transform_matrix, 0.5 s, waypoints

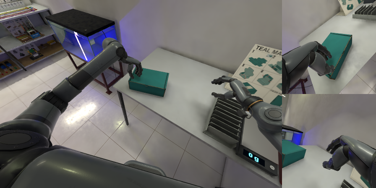R 550 -261 969, 50 48 -73, 80 7 60, 40, tips 17 19 124, 26 75 125, 6 75 124, -15 76 121. L 604 166 913, -20 -12 -97, -77 63 8, 28, tips 17 -26 122, 26 -69 124, 6 -72 124, -15 -72 121. Base. Camera 122 17 1379, 59 14 -79, 23 -97 0
right matrix: -0.336 0.800 0.497 0.550 0.876 0.073 0.476 -0.261 0.345 0.596 -0.726 0.969; gripper: 0.040; thumb: 0.017 0.019 0.124; index: 0.026 0.075 0.125; middle: 0.006 0.075 0.124; ring: -0.015 0.076 0.121
left matrix: -0.603 -0.773 -0.198 0.604 -0.767 0.630 -0.121 0.166 0.218 0.079 -0.973 0.913; gripper: 0.028; thumb: 0.017 -0.026 0.122; index: 0.026 -0.069 0.124; middle: 0.006 -0.072 0.124; ring: -0.015 -0.072 0.121
base: 0.000 0.000 0.000

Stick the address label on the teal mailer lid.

right matrix: -0.079 0.760 0.645 0.494 0.983 -0.047 0.176 -0.372 0.164 0.648 -0.744 0.953; gripper: 0.033; thumb: 0.017 0.023 0.124; index: 0.026 0.071 0.125; middle: 0.006 0.073 0.124; ring: -0.015 0.072 0.121
left matrix: -0.625 -0.772 -0.115 0.638 -0.769 0.634 -0.079 0.170 0.134 0.039 -0.990 0.913; gripper: 0.021; thumb: 0.016 -0.029 0.124; index: 0.025 -0.064 0.125; middle: 0.006 -0.067 0.124; ring: -0.015 -0.064 0.121
base: 0.000 0.000 -0.001
